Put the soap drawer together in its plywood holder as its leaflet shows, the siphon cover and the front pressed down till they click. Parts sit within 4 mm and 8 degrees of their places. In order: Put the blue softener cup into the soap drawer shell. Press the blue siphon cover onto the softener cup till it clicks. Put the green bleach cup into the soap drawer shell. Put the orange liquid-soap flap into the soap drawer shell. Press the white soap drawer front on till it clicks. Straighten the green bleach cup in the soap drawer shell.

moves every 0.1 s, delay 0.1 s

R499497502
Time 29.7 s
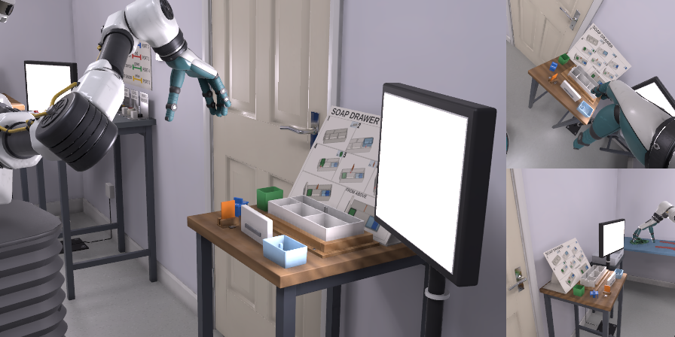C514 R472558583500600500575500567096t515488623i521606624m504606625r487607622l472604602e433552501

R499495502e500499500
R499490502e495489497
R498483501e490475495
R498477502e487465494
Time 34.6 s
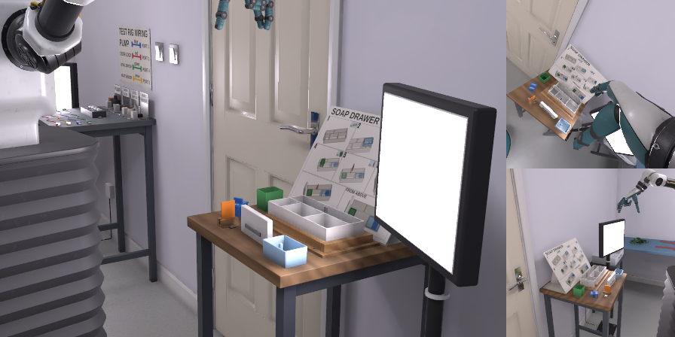C514 R497514595500600500577500564096t515488623i523606624m506606625r490540566l479539560e439485510

hold
hold
hold
hold
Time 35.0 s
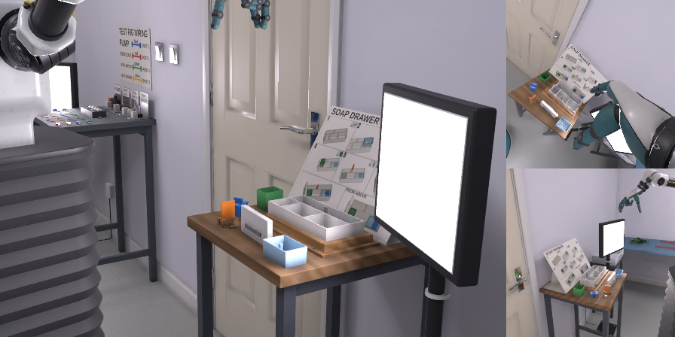C514 R496514594500600500577500564096t515488623i523606624m506606625r490540566l479539560e438484510

hold
hold
hold
R499498502
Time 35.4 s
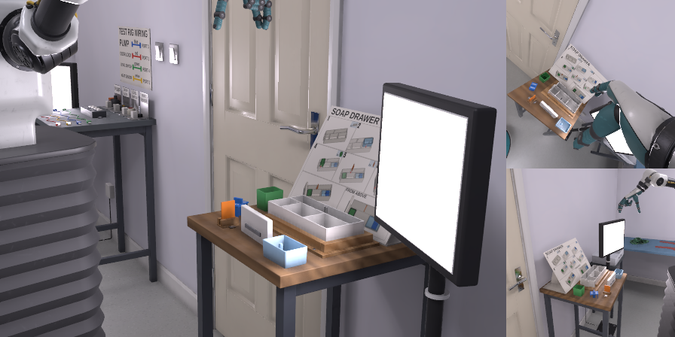C514 R497514594500600500577500564096t515488623i523606624m506606625r490540566l479539560e439484510

R502499502500499500500
R505500501499497500500
R509501499498496499500
R512503498498494499500
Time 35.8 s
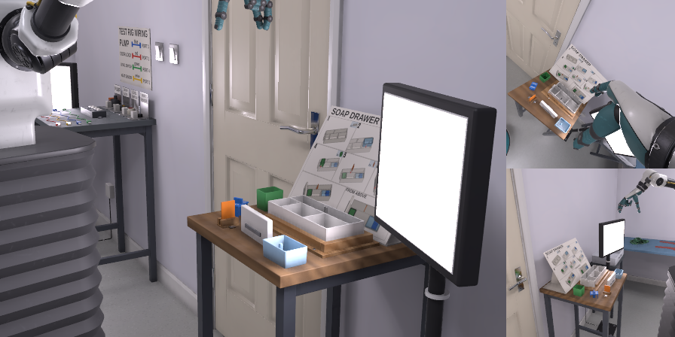C514 R498514594500600500575500566096t515488623i523606624m506606625r490540566l479539560e440486510

R515505497497491499500
R518507495497489499500
R521511493496488498500
R524515492496487498500
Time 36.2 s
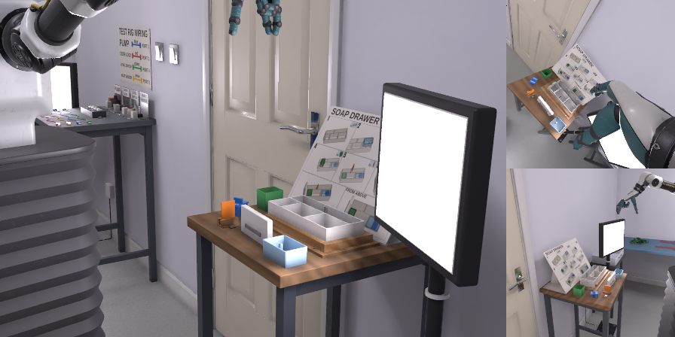C514 R504517591502600496566502575096t515488623i523606624m506606625r490540566l479539560e444491510

R527520491495485498500
R527525490495484499500
R527531490495482499500e524546509
R526537491496481500500e523550511
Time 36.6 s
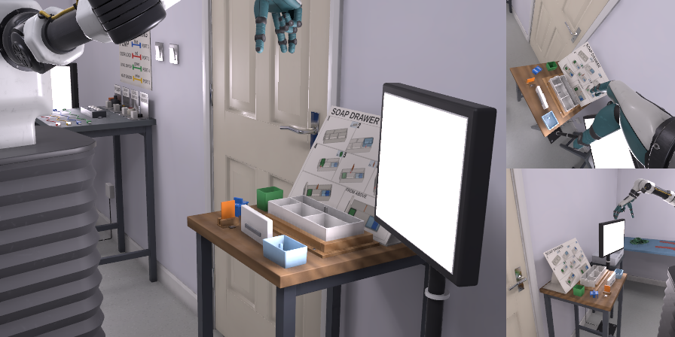C514 R515527586505599491549505587096t515488623i523606624m506606625r490540566l479539560e453504512

R525543492496480500500e520547513
R522549492496479501500e516546515
R518552494497479501500e513545517
R513555496498479502500
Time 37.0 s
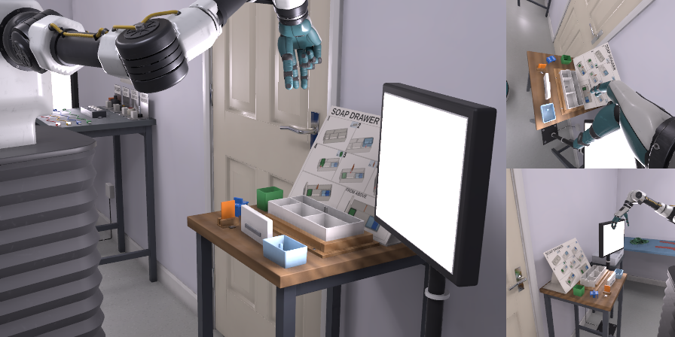C514 R525546582507599488521510597096t515488623i523606624m506606625r490540566l479539560e461524517

R508558498498478502500
R504560500499478503500
R500559502500478503500
R496557504502479503500
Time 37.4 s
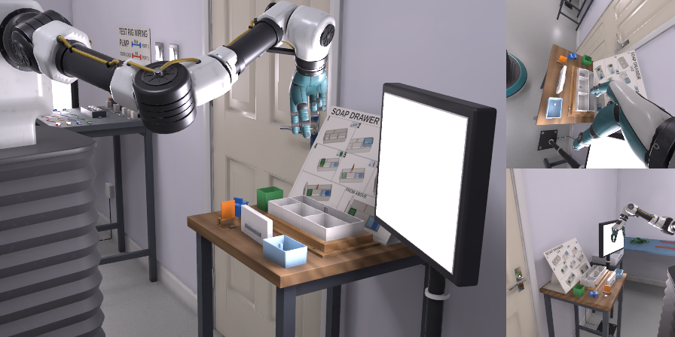C514 R529570581506599489491511599096t515488623i523606624m506606625r490540566l479539560e465542525

R492553505502481503500
R489549506503482504500
R487544508503484504500
R487538508503486503500
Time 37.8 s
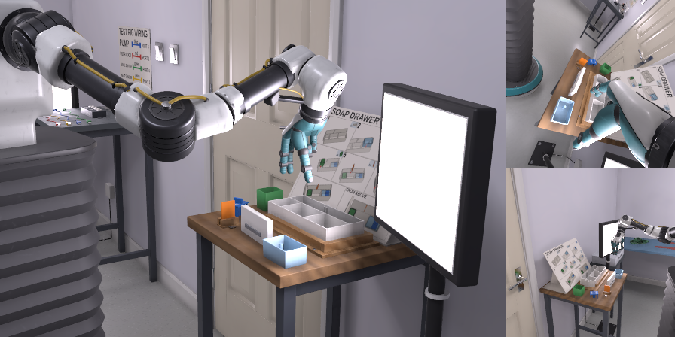C514 R526592583503600495464506593096t515488623i523606624m506606625r490540566l479539560e465556533

R488530507503488502500
R489523505503491502500
R491516504502493502500
R495508502
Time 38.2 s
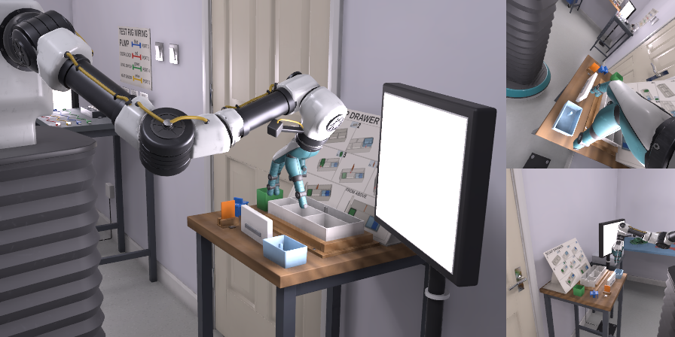C514 R521605586500600499450501587096t515488623i523606624m506606625r490540566l479539560e463564538

R497502502
R498499501500500500500
hold
hold
R499498500
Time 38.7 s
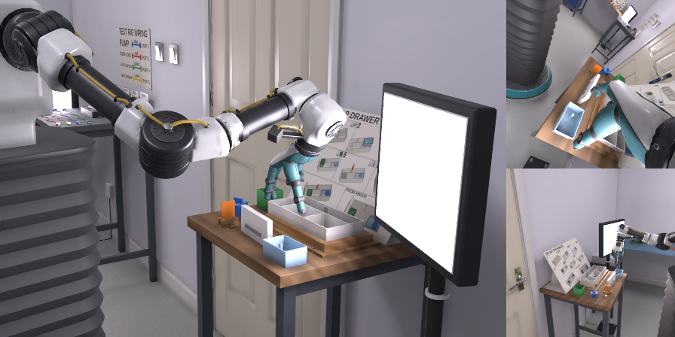C514 R521607587500600500448500585096t515488623i523606624m506606625r490540566l479539560e463565540

hold
hold
R498496500
hold
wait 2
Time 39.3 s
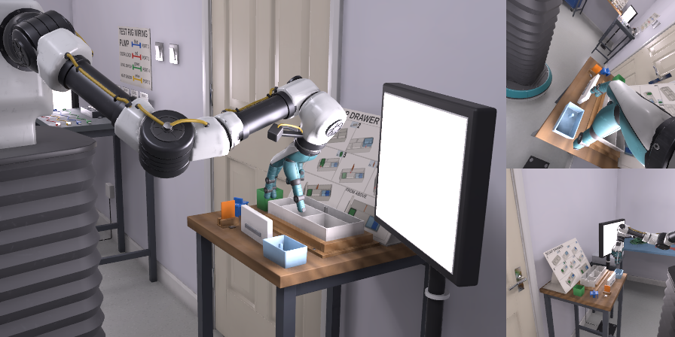C514 R521606586500600500448500585096t515488623i523606624m506606625r490540566l479539560e463565539

R499507501
R499517501
R499525502500500499500
R499528502
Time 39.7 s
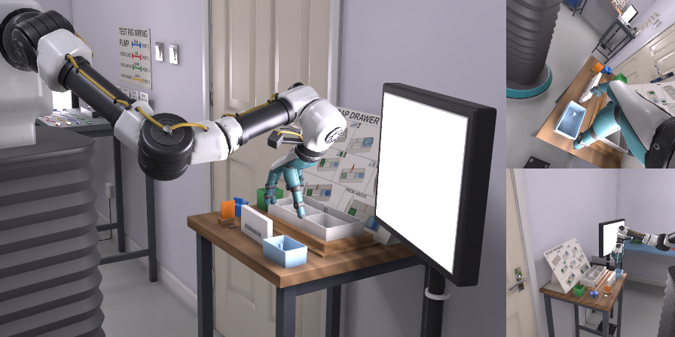C514 R521611587499600500448500585096t515488623i523606624m506606625r490540566l479539560e463567540

R499524501
R498517501500499500500
R499507500
R498501501
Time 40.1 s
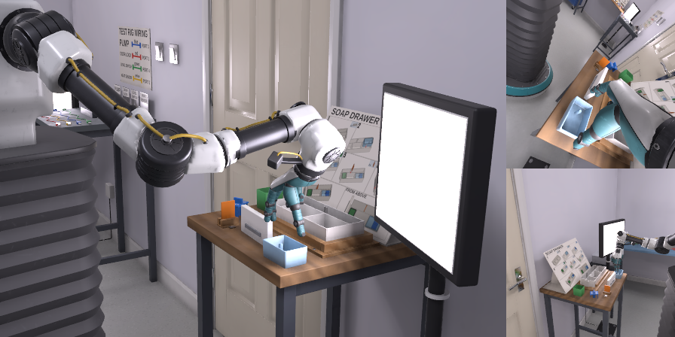C514 R521620587500600500447500585096t515488623i523606624m506606625r490540566l479539560e461571544

R499498500
hold
hold
R499506500
R499514500
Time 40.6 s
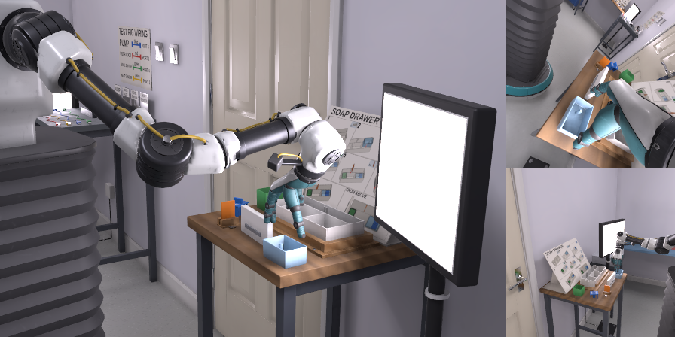C514 R521621587500600500447500585096t515488623i523606624m506606625r490540566l479539560e461571544

R499517500
R499514500
R499512500
R498510501t500505501i500492501m500494500
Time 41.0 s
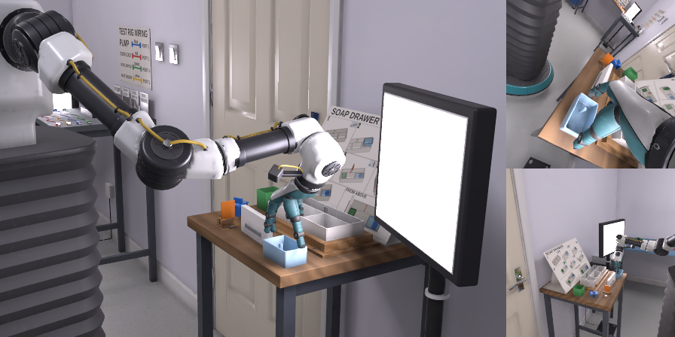C514 R521627587500600500447500585096t515488623i523606624m506606625r490540566l479539560e461573547

R498506501t500512501i500485501m500488500
R499502500t500513501i501486501m500488500
R499499500500501500500i501499500m500489500
Rt500509502i500498501m500500501r500500499l500500499
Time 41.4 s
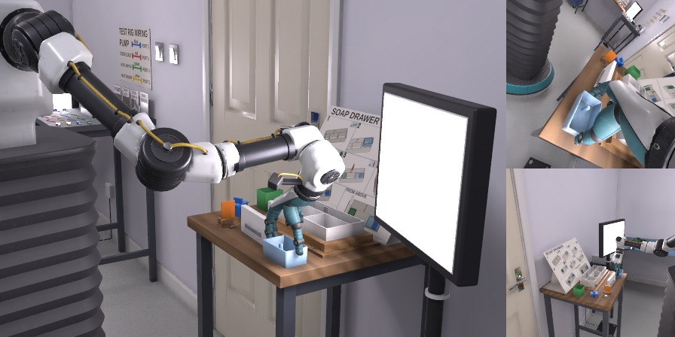C514 R521630587500600500447500585087t515494624i524595625m506596625r490540566l479539560e460574549

Rt500516502i499492501m500496500r500500497l500500497
Rt501523502i499487501m500491500
Rr500500497l501500497
Rt502524501i499486501m500489500r500500497l501501497
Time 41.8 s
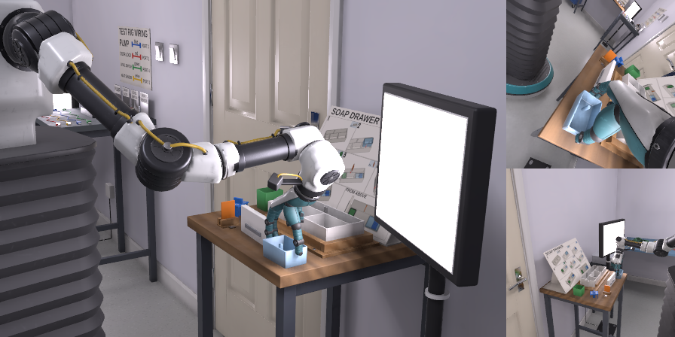C514 R521630587500600500448500585085t515497624i524596625m506597625r490540564l479539557e460574549

Rr500500497
R499493500500501499500i499486501r500500497l500500498
R500482501500504499500r500500497l500500498
R502469503500511500500
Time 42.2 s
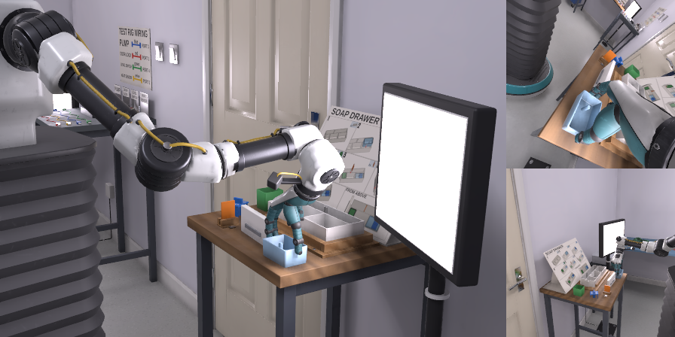C514 R521629587500600500449500586084t515497624i524596625m506596626r490540560l479540554e460574548

R504459506500520500500r500501498l500501498
R505462508500527500500
R506473509501531500500
R507487510501533500500r500501499l500501499
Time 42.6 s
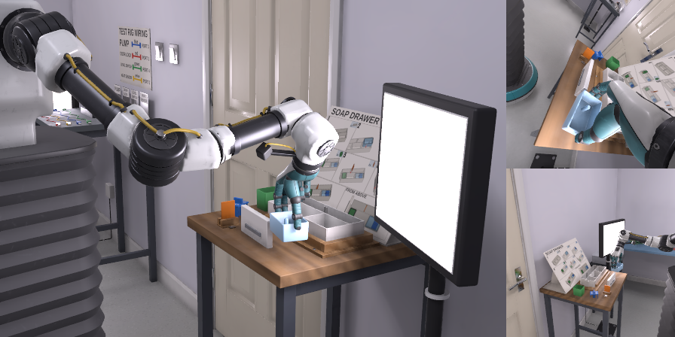C514 R523615589501600499476501597084t515497624i524596625m506596626r490541558l479541552e459568537

R508495510501534500500
R509498511501534500500
R509499510501533500500r499501499
R508499510500534500500
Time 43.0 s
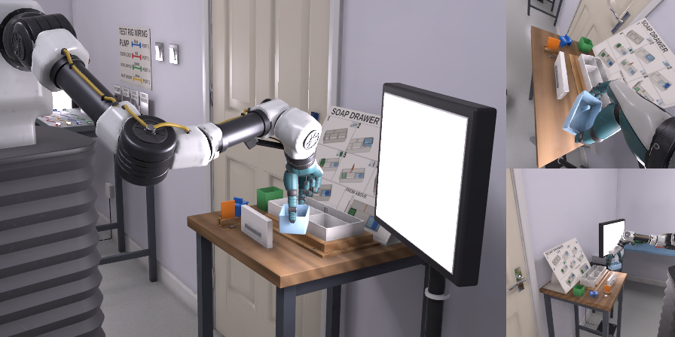C514 R527613593500600500523500597084t515497624i524596625m506596626r490541557l478542551e455566529

R508499510500534500500
R508498511500534499500
R508498511500533499500
R508499511500534500500
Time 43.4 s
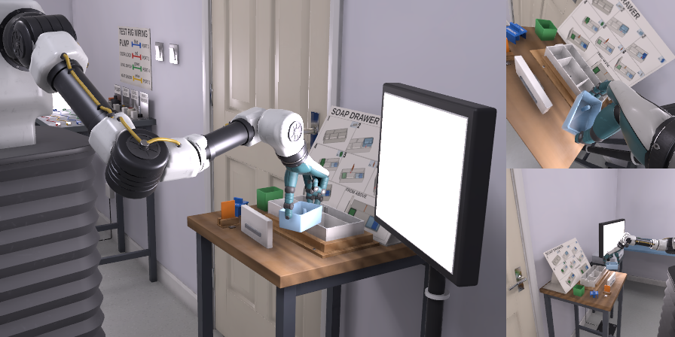C514 R531613597500600501565499576084t515497624i524596625m506596626r490542556l478542551e451572531

R509499510500534500500
R509499510499534500500
R509499510499535500500
R508499510499534500500
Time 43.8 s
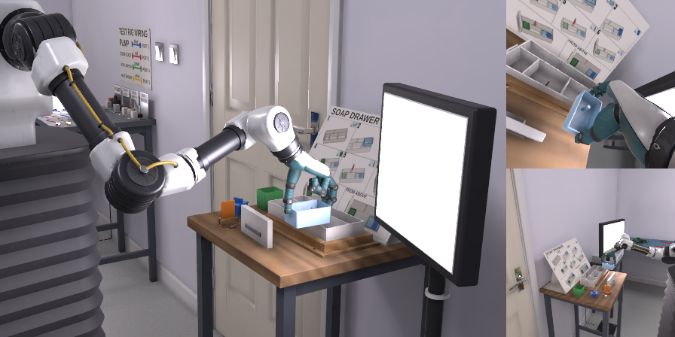C514 R535613600500600501592499538084t515497624i524596625m506596626r490542556l478542551e447584545

R508499510499534500500
R508499510499534501500
R508499511499535501500
R508499511499534500500
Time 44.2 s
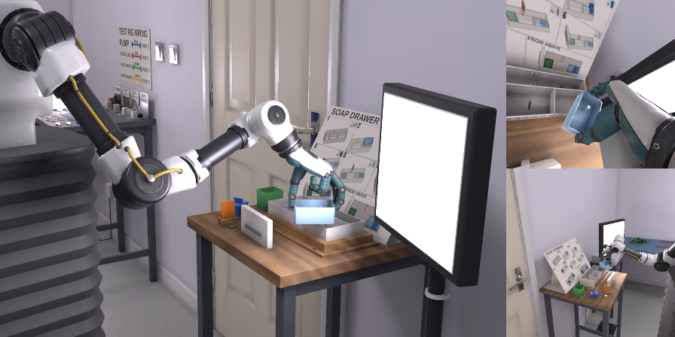C514 R539613604500600501600500491084t515497624i524596625m506596626r490542556l478542551e447591566

R507499511499533500500
R507499510499534501500
R507498510499534501500
R507498510499533500500
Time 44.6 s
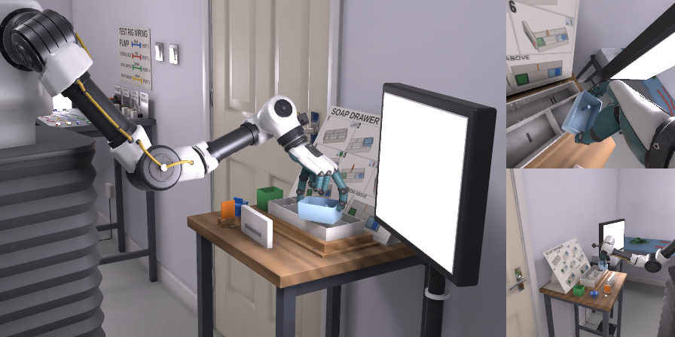C514 R542613608500600501584500446084t515497624i524596625m506596626r490542556l478542551e450588586

R506498509500531500500
R505498507500526500500
R504498505500519500500
R502498503500511500500
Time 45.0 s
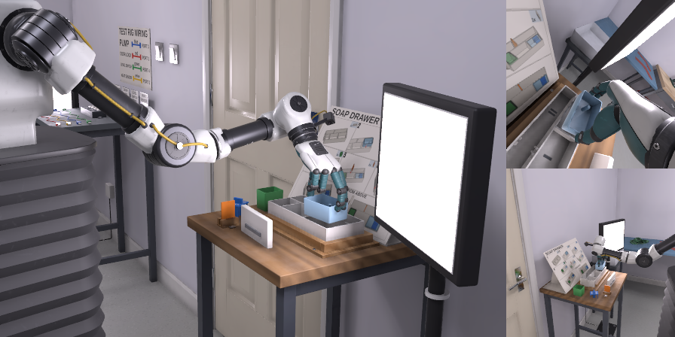C514 R545614612500600501556500417084t515497624i524596625m506596626r490542556l478542551e456578600

R499499502500505500500
hold
hold
hold
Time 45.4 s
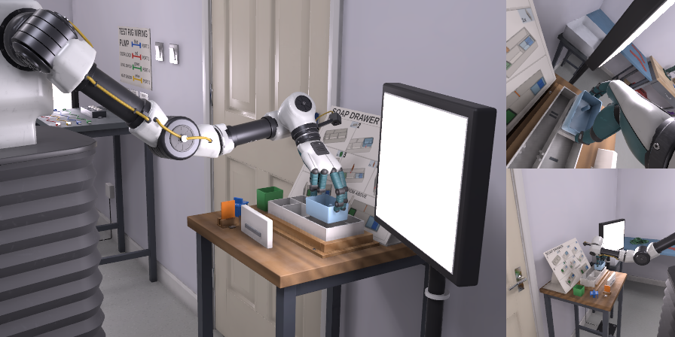C514 R546614612500600501550500414084t515497624i524596625m506596626r490542556l478542551e459575603

R498498499t502524501i498485501r500501499
R497499498499501500500
R497501498
R498502499
R498504500
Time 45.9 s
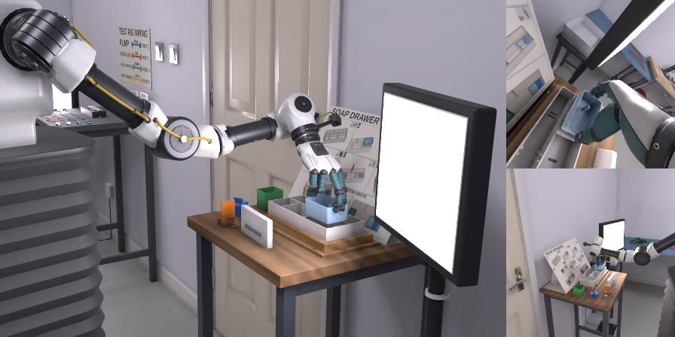C514 R545614612500600500550500413084t516497624i523596625m506596626r490543556l478542551e458575602

R498506500
R498509500
R499511500
R499512500
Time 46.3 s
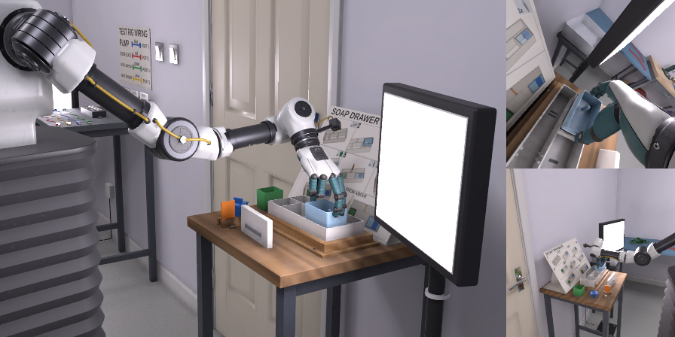C514 R545617612500600500550500413084t516497624i523596625m506596626r490543556l478542551e458575602

R499510500
R498507500
R498503500
Rt500524501
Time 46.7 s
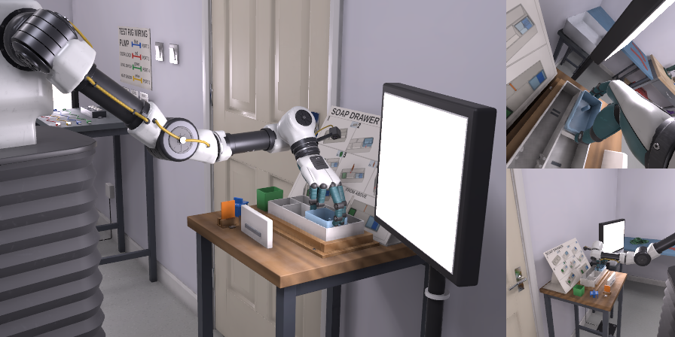C514 R545622612500600500550500413084t516497624i523596625m506596626r490543556l478542551e458576603

hold
hold
Rt500512501i500493501m500495500
Rt501500500i500500501m500499500
Rt500498500i500502500m500502500
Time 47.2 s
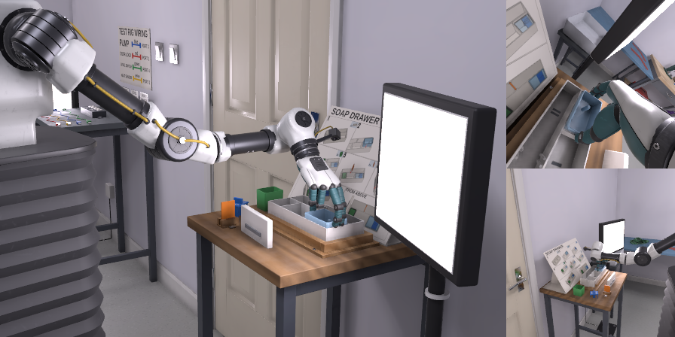C514 R545623612500600500550500413085t516496624i523596625m506596626r490543556l478542551e458576603

Rt500496500i500504500m500504500
Rt500496500i500505500m500506500r500499502l500499501
Rt500497500i500505500r500497503l500500503
Ri500502500r500498506l500499504
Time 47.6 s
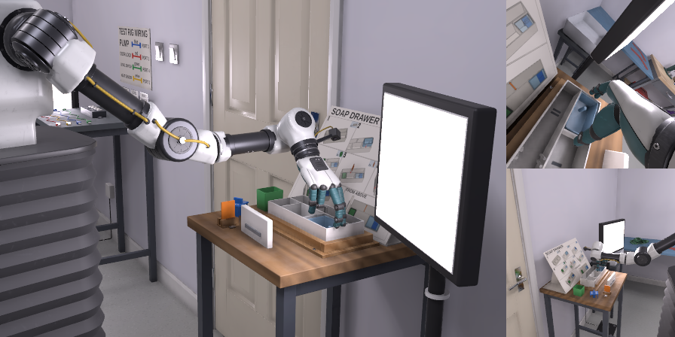C514 R545623612500600500550500413096t516491624i523602625m506602626r490542557l478541552e458576603

Rt499500500r500499504
Rl501498505
Rr500500502l501498503
Rr500500502l501499503
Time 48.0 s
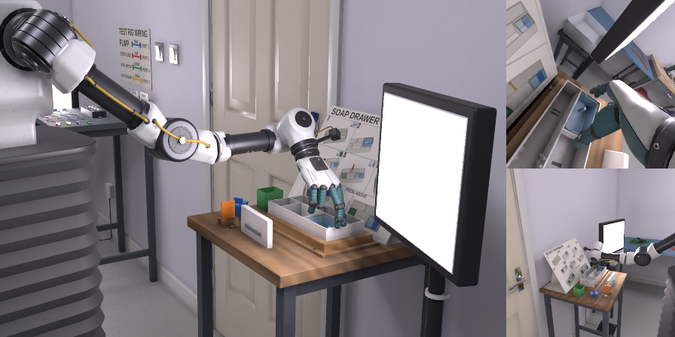C514 R545623612500600500550500413096t515490624i523603625m506603626r490540562l478540557e458576603

Rr500500502
Rr500500502
R499496500t500507500i500495500m500495499r500500503l500500501
R498486500t500513500i500489500m500489499r500500502
R497477501500498500500t500512500i500489500m500488500
R490477506500490500500t500512500i500490500m500487501
